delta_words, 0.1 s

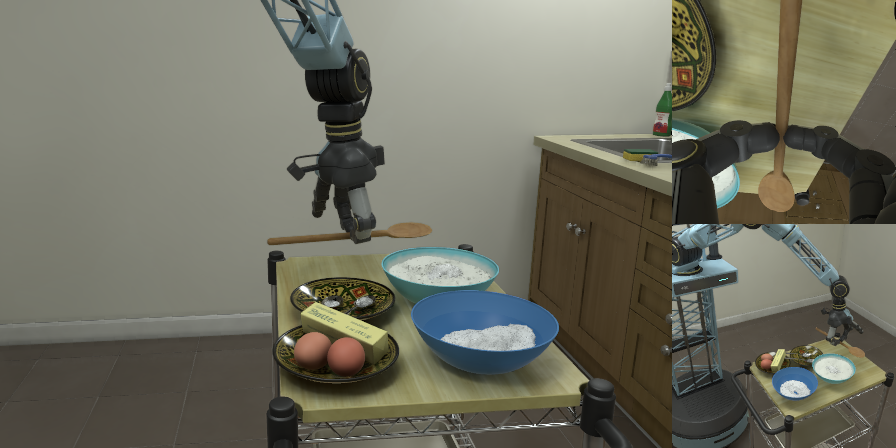R 32 321 1034, 10 99 9, -30 -6 95, 3, tips 0 -16 157, 30 126 156, 0 10 159, -30 126 155. Camera 392, 0 28 96, 100 0 0

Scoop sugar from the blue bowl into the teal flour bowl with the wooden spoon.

R down 38 away 2 tipright 1 close 3t500512493i500500500m500481488r500500500
